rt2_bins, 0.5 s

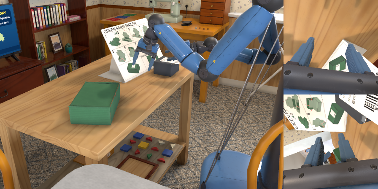R 471 -156 892, 95 10 -30, -30 4 -95, 34. L 573 11 886, 31 -7 -95, 95 2 31, 70. Base. Camera 247 1295 1343, 22 -88 -42, -97 -25 -1

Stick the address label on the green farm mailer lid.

0 64 85 104 122 113 88 163 128 128 128 128 128 128 66 128 128 128
